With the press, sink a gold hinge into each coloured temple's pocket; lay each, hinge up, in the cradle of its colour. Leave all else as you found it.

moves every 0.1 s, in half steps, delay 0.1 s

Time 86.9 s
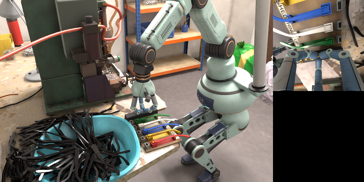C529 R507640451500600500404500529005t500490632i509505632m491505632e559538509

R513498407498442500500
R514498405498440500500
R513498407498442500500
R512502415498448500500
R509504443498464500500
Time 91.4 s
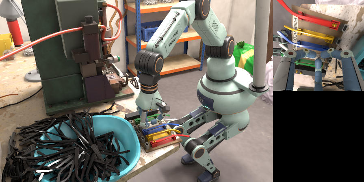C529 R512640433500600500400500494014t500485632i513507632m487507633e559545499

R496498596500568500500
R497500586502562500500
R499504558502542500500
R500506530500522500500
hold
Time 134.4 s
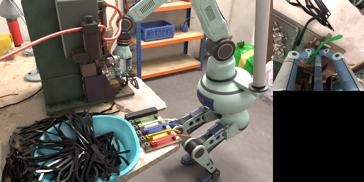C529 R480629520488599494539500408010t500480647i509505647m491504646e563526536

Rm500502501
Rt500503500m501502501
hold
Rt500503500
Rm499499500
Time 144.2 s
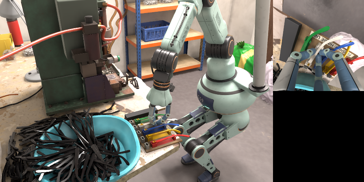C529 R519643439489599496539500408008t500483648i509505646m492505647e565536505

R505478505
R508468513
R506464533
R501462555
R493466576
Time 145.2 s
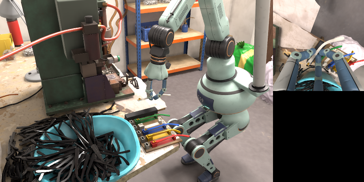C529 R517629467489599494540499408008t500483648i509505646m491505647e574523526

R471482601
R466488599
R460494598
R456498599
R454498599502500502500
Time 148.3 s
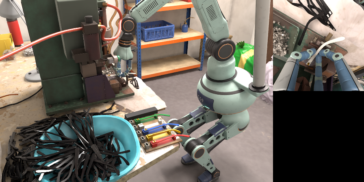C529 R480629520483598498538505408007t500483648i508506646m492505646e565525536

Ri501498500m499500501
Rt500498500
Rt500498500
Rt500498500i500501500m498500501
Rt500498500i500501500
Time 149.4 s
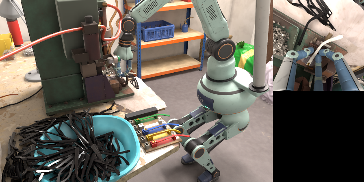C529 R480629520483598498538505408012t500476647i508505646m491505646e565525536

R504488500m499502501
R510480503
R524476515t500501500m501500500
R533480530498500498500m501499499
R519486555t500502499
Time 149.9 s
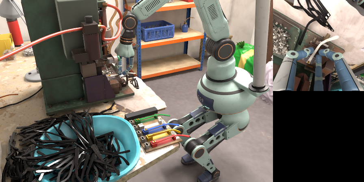C529 R483626521483599498538505408014t500477647i508505646m490506647e568523537

R497496576497498496500
R479504590497496494500
R468508595497496492500
R456506595
R446506592
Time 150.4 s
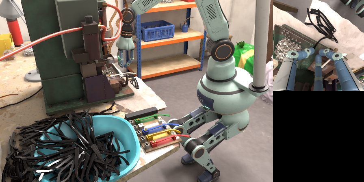C529 R481625541487599495540500408011t500479646i508505646m491505646e566523541

R443506588
R441506585
R436510577
R432514562
R422518547
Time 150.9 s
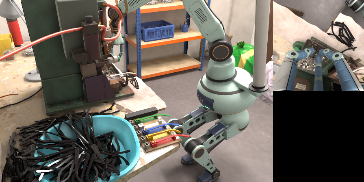C529 R466627564489599494540499408011t500479646i508505646m491505646e551532549

R417522534
R425526523
R440530515
R463532506
R484532500
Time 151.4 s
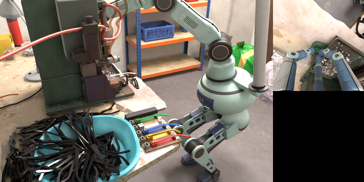C529 R446633573489599494540499408011t500479646i508505646m491505646e534549557

R494526499
R498522500
R500522500
R500518498
R500514500m502499500
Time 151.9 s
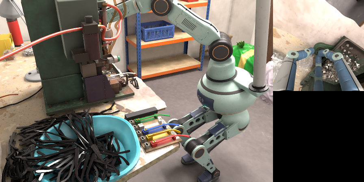C529 R443638573488599495540500408009t500479646i506503644m491505646e532552557

R500510500m502500500
R500494500
R500480500i503503502m502500500
R500474500m502501500
R500474500m500500501
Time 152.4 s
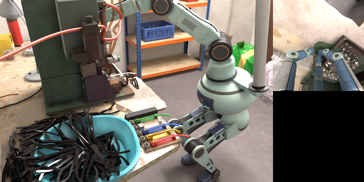C529 R443636573488599495540500408010t500479646i508504646m492505646e532552557

R502484500i500500501m499500501
hold
Rm499500500
hold
R502500500
R512496497
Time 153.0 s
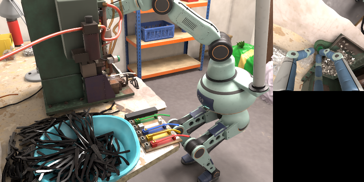C529 R444633573488599495540500408011t500479646i509505647m492505647e533551557

R527492493
R548486486
R567480480
R574478475
R573480467
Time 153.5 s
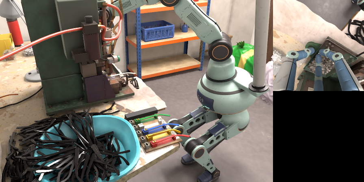C529 R456629570487599495540500408011t500479646i509505647m492505647e542541554

R564486453
R558490439
R553492432
R551494428
R549494425
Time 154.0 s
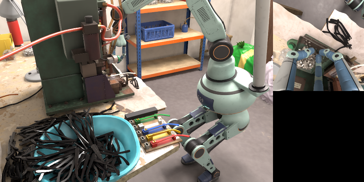C529 R472626555487599495540500408011t500479646i509505647m492505647e557529546

R547494427
R539496432
R530496435
R520496436
R511498443
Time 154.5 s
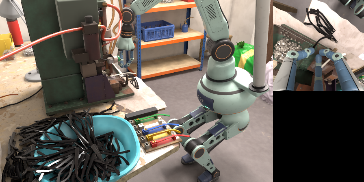C529 R483625536488599495540500408011t500479646i509505647m492505647e567523540

R507498446
R506498448
R505500458
R503500474
R501500488
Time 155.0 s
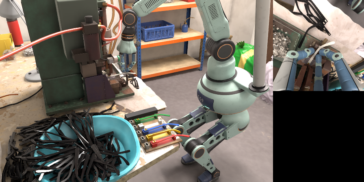C529 R485624523488599495540500408011t500479646i509505647m492505647e569523538

hold
hold
hold
hold
hold
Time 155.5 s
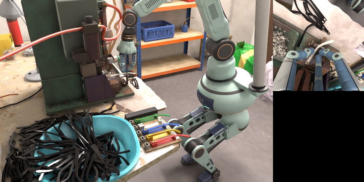C529 R485624522488599495540500408011t500479646i509505647m492505647e569523537

hold
hold
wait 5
R487506494
R475512489
R475518487498500500500
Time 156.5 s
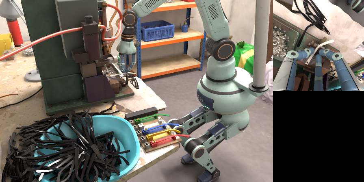C529 R484625522488599495540500408011t500479646i509505647m492505647e568523537

R483518490
R490516497
R494514499
R498508502
R498502502
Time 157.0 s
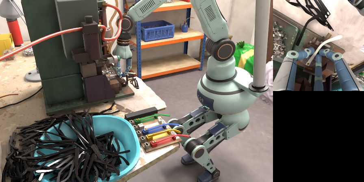C529 R480629520488599494540499408011t500479646i509505647m492505647e563526536

R498500502
Rm498500501
Rm497500501
Rm496499501
Rt500502501m495499502
Rt500503500
hold
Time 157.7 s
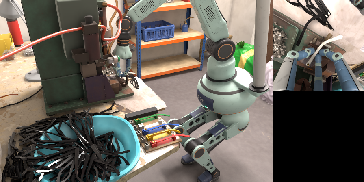C529 R480629520488599494540499408010t500480647i509505647m492504646e562526536

Rt500503500m496501501
hold
Rt500503500m497501501
Rt500503500
Rm498501501
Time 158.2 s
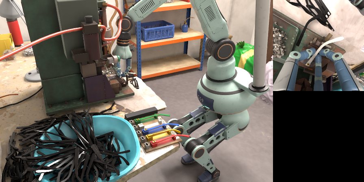C529 R480629520488599494540499408009t500483647i509505647m492505646e562526536

Rt500503500m499500501
Rt500504499i500499499
Rm500499500
Ri501498499
hold
Ri500497499m499498500
R500498500
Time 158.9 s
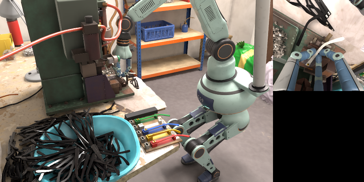C529 R480629520488599494540499408008t500484648i509505647m492505646e562526536

R502492500
R510486503
R521480509
R537480511i498499500m500499500
R554482505
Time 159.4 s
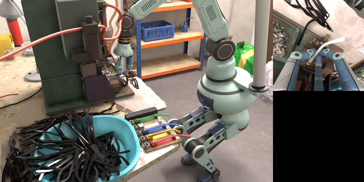C529 R482627521488599494540499408008t500484648i509505646m491505647e565524537

R564488484
R569496460
R565500433
R555502416i500497500m501498500
R550502405
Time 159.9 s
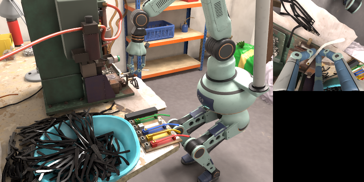C529 R498624514488599494540499408008t500484648i508506647m491505647e578519538

R546502401
R544502403
R542504400
R537508400
R531514399
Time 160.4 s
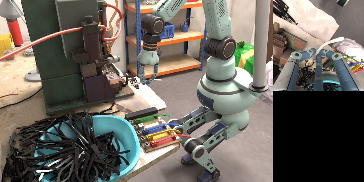C529 R511625487488599495540500408008t500484648i509505647m492505647e579519535

R525518396
R521522396
R519524398
R518524399500500498500
R516524403
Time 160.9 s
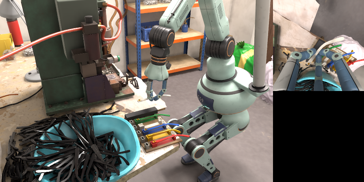C529 R518630460488599495540500408008t500484648i509505647m492505647e572525522

R511526413
R502530436
R493532461
R488526480
R491516493
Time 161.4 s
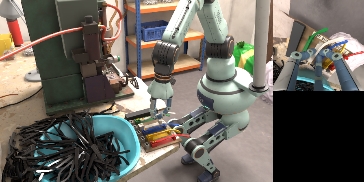C529 R520637440489599496540500408008t500484648i509505647m492505647e567534508

R494506499
hold
R500500500
hold
R502502500
R504506502504500500500
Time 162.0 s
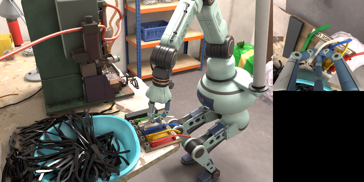C529 R518639439489599495540500408008t500484648i509505647m492505647e566535506

R504510502508498499500
R504514500509496495500
R502514500507498493500
R500512500505500493500
R500510500505500493500
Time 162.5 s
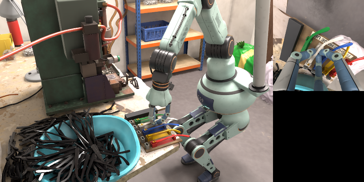C529 R519642439493600501541504409008t500484648i509505648m492505647e564538504

R500506500503500494500
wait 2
Rt500498500i501500500m499500500
Ri502500500m498500500
Rt500498500
Rt500498500i502500500
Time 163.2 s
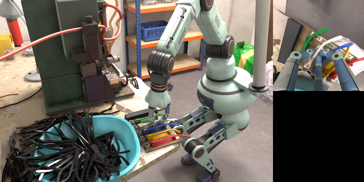C529 R519643439496600502542504409010t500482648i509505647m491505647e563540502

Rt500498500m500499500
Rt500498500i501499500
Rt500498499i500498499m501500499
Rt500498499
Rt500497500i499498499
Ri499498499
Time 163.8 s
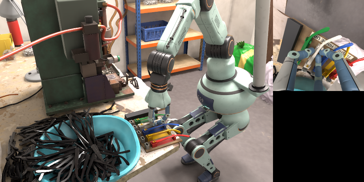C529 R519643439496600502541504409012t500478647i509505646m491505646e563540502

hold
Ri499499500
Ri499499500
R500500498
R498496498
R498488498i501500500
R500480496t500501500i501501501
R503476490498500502500t500502499
